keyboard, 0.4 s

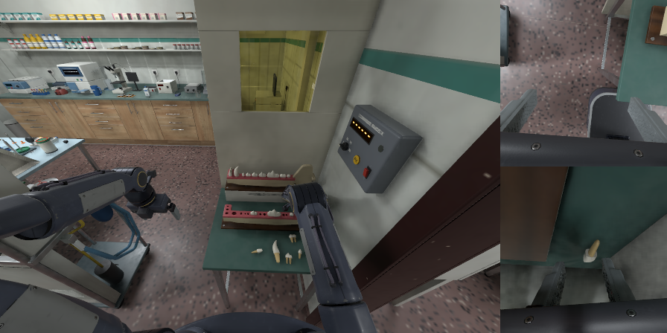R 337 761 597, 64 73 23, -35 0 94, 43. L -326 525 367, 0 98 17, 100 0 -1, 110. Base. Camera 789, 0 62 78, 100 0 0

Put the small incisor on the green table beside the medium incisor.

R> f9
